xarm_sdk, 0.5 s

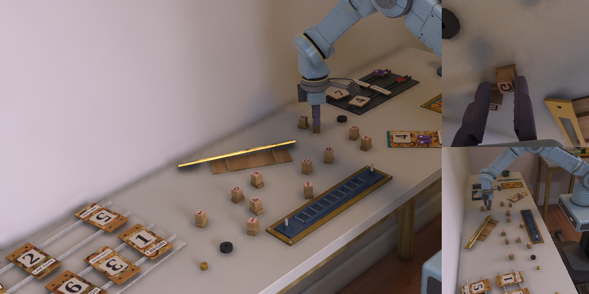R 672 -54 38, 0 0 -100, -74 67 0, 27. Camera -297 951 788, 70 -51 -50, -63 -77 -11
arm.set_servo_cartesian([672.0, -53.9, 37.9, -180.0, -0.1, -131.9])
arm.set_gripper_position(320)

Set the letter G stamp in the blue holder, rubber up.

arm.set_servo_cartesian([673.9, -54.9, 32.8, -180.0, -0.1, -131.9])
arm.set_gripper_position(11)
